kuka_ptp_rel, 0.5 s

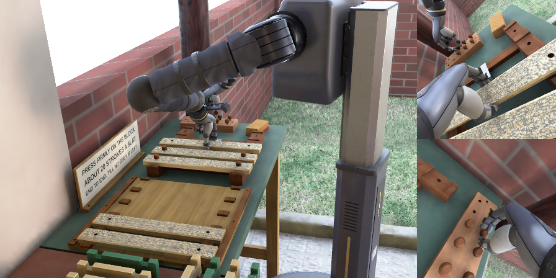R joints 54 53 -80 91 45 -39 37, 577 -257 40, 0 0 -100, 96 29 0, 15, tips 15 31 124, 24 61 125, 6 61 125, -10 41 66, -21 39 60. L joints 68 32 -105 106 53 -35 16, 415 -4 43, 0 0 -100, -31 95 0, 44, tips 15 -16 124, 24 -75 125, 7 -75 125, -11 -43 56, -22 -42 50. Torso joints 773. Base. Camera -424 1211 691, 52 -76 -39, -83 -55 -5

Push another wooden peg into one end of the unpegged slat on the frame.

R: PTP_REL {A1 0.34, A2 0.42, A3 0.22, A4 0.94, A5 0.14, A6 -0.72, A7 0.13}
R: GRIP(0.0)
R: SET_thumb({thumb_x 0.6, thumb_y 13.3, thumb_z -4.0})
R: SET_index({index_x -1.2, index_y -6.2, index_z -1.5})
R: SET_middle({middle_x 0.0, middle_y -6.5, middle_z -2.5})
R: SET_ring({ring_x 0.1, ring_y 0.0, ring_z -1.4})
R: SET_little({little_x 0.1, little_y -0.4, little_z -1.7})
L: PTP_REL {A1 -0.05, A2 0.18, A3 0.08, A4 0.35, A5 -0.28, A6 -0.15, A7 0.20}
L: GRIP(50.1)
L: SET_thumb({thumb_x -2.1, thumb_y 26.9, thumb_z 5.1})
L: SET_index({index_x 1.2, index_y -15.5, index_z 2.2})
L: SET_middle({middle_x 1.0, middle_y -15.4, middle_z 2.8})
